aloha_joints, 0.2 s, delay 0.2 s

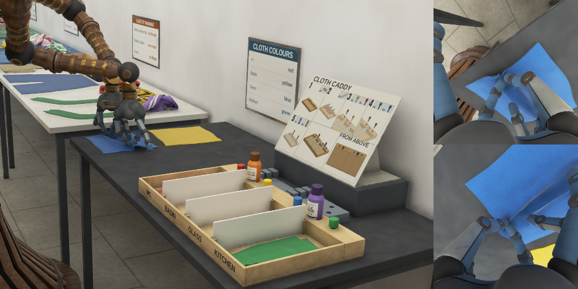R joints -88 53 113 110 -47 -84 -44, 505 -78 849, 2 0 -100, 98 20 2, 0, tips 0 -6 176, 139 0 161, 1 12 178, -140 0 161. L joints 37 74 -128 110 60 -63 -83, 492 116 839, -3 -1 -100, 98 20 -3, 0, tips 0 8 177, 140 0 160, 0 -11 178, -139 0 161. Torso joints 501. Base. Camera -261 -2190 1521, 46 84 -29, 88 -47 3
[0.648, 1.289, -2.228, 1.920, 1.051, -1.094, -1.447, 0.00, 0.000, 0.008, 0.177, 0.140, 0.000, 0.160, 0.000, -0.011, 0.178, -0.139, 0.000, 0.161, -1.528, 0.933, 1.970, 1.912, -0.823, -1.463, -0.761, 0.00, 0.000, -0.006, 0.176, 0.139, 0.000, 0.161, 0.001, 0.012, 0.178, -0.140, 0.000, 0.161, 0.501, 0.000, 0.000, 0.000]

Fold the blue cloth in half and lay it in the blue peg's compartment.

[0.648, 1.290, -2.227, 1.923, 1.053, -1.096, -1.446, 0.00, 0.000, -0.003, 0.170, 0.140, 0.000, 0.160, 0.000, 0.003, 0.169, -0.140, 0.000, 0.160, -1.528, 0.933, 1.970, 1.913, -0.823, -1.464, -0.761, 0.00, 0.000, 0.003, 0.170, 0.140, 0.000, 0.160, 0.000, 0.000, 0.172, -0.139, 0.000, 0.161, 0.501, 0.000, 0.000, 0.000]
